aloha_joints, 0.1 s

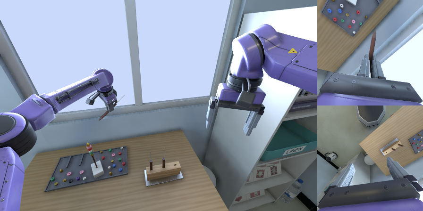R joints 140 24 69 80 90 125 -172, 478 -100 449, 0 0 -100, 0 100 0, 94. L joints 120 43 60 60 -54 -96 13, 667 428 317, 29 21 -93, 43 84 32, 11. Torso joints 719. Base. Camera 138 22 699, 83 21 -51, 24 -97 0
[2.100, 0.757, 1.052, 1.049, -0.943, -1.670, 0.222, 0.11, 2.440, 0.423, 1.198, 1.394, 1.567, 2.175, -3.010, 1.00, 0.719, 0.000, 0.000, 0.000]

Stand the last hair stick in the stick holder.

[2.158, 0.794, 1.017, 1.326, -1.119, -1.474, 0.568, 0.00, 2.439, 0.425, 1.199, 1.397, 1.567, 2.173, -3.008, 1.00, 0.719, 0.000, 0.000, 0.000]
